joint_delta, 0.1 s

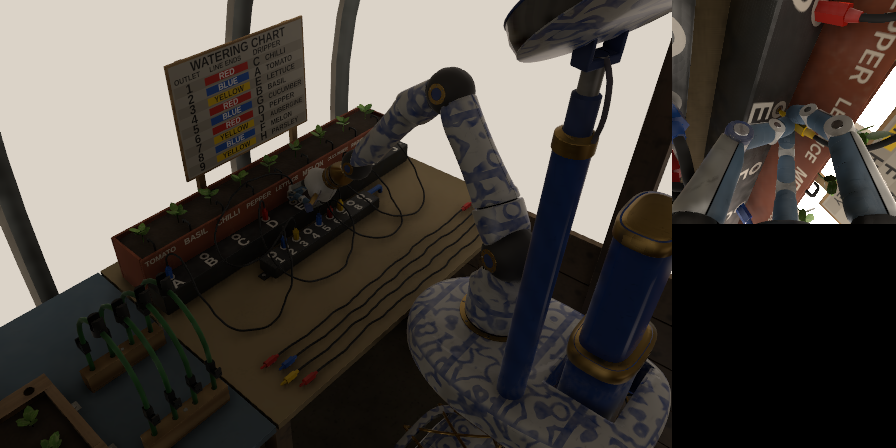R joints 22 38 21 110 -9 -13 4, 680 -8 82, 73 12 -67, 68 -15 72, 4, tips 0 4 141, 12 4 147, -9 9 146. Torso joints 489. Base. Camera -322 887 1037, 55 -57 -62, -73 -68 -1

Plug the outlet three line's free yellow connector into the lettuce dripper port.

R501506500486499529502504t500506496i476489484m519485486 B500500500
